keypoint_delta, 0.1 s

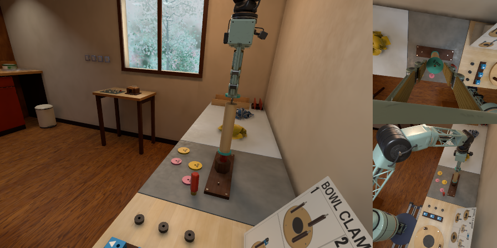R 195 121 718, 0 100 0, -30 0 -95, 59. Base. Camera 516, 2 36 93, 100 -5 0

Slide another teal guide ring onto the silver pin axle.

R500503499498499492503499510 B500500500
